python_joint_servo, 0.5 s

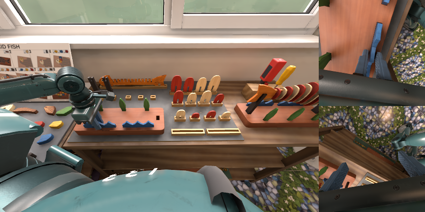R joints 143 83 -110 118 -68 115 -31, 312 -380 985, 1 0 -100, -94 35 -1, 110. L joints 90 98 -96 137 86 -86 -29, 273 367 785, 1 0 -100, -92 -39 0, 17. Torso joints 242. Base. Head 22 45. Camera 105 31 1173, 66 27 -71, 38 -93 0
right.servo_j([2.496, 1.445, -1.927, 2.058, -1.193, 2.004, -0.539])
right.gripper.move(0.110)
left.servo_j([1.577, 1.715, -1.678, 2.383, 1.497, -1.495, -0.499])
left.gripper.move(0.017)
torso.move(0.242)
base.move(0.000, 0.000, 0.000)
head.move(0.389, 0.784)

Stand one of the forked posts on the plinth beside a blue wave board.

left.servo_j([1.655, 1.692, -1.532, 2.304, 1.646, -1.662, -0.554])
left.gripper.move(0.034)
